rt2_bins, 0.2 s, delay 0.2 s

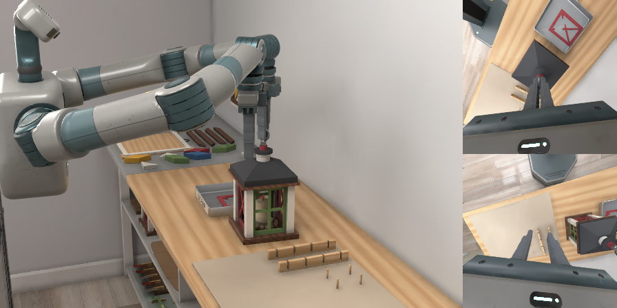R 584 -264 348, 0 0 -100, 34 94 0, 39. L 703 -11 310, 0 0 -100, 73 69 0, 5. Base. Camera 89 -1940 918, 25 92 -31, 97 -26 -1

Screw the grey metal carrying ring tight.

0 128 128 128 128 128 128 177 127 128 128 128 128 142 166 128 128 128
